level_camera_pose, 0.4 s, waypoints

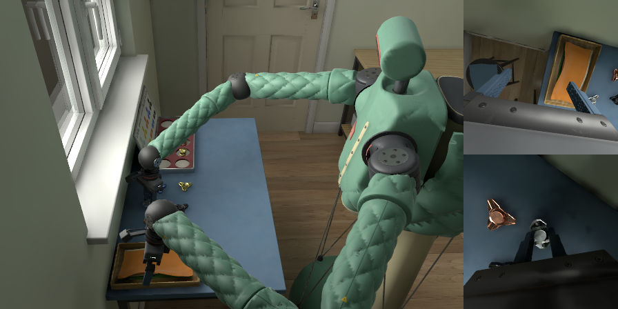R -302 1195 1185, -9 99 -10, -72 0 69, 30. L -218 1005 739, -26 97 -1, -5 0 100, 110. Base. Camera 1217, 1 63 78, 100 -2 0
R424799546491599490428500569030 L446751435474597499495500600110 B500500500

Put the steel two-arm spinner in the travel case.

R427788551490599491435500576020
